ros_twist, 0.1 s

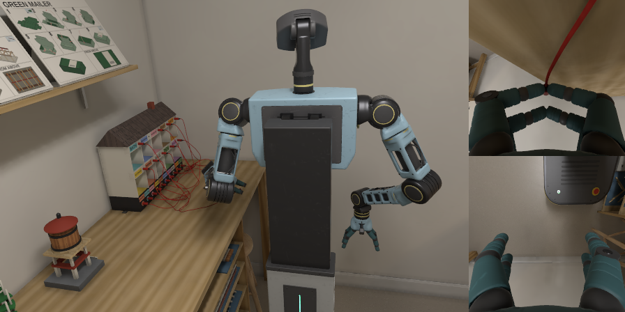R 265 -200 728, 0 0 -100, 0 100 0, 112, tips 19 -66 131, 19 66 131, -19 66 131, -19 -66 131. L 404 348 886, 63 -33 -70, 47 88 0, 2, tips 19 8 109, 19 -10 109, -19 -7 108, -19 6 108. Base. Camera -1128 -127 1681, 89 28 -36, 27 -96 -8

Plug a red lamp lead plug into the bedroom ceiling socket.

right_twist: {linear: {x: 0.000, y: 0.000, z: 0.000}, angular: {x: 0.00, y: 0.00, z: 0.00}}
right_gripper: {position: 0.112}
right_thumb: {thumb_x: 0.000, thumb_y: 0.000, thumb_z: 0.000}
right_index: {index_x: 0.000, index_y: 0.000, index_z: 0.000}
right_middle: {middle_x: 0.000, middle_y: 0.000, middle_z: 0.000}
right_ring: {ring_x: 0.000, ring_y: 0.000, ring_z: 0.000}
left_twist: {linear: {x: 0.000, y: 0.000, z: 0.000}, angular: {x: 0.00, y: 0.00, z: 0.00}}
left_gripper: {position: 0.000}
left_thumb: {thumb_x: 0.000, thumb_y: 0.000, thumb_z: 0.000}
left_index: {index_x: 0.000, index_y: 0.000, index_z: 0.000}
left_middle: {middle_x: 0.000, middle_y: 0.000, middle_z: 0.000}
left_ring: {ring_x: 0.000, ring_y: 0.000, ring_z: 0.000}
cmd_vel: {linear: {x: 0.000, y: 0.000}, angular: {z: 0.00}}
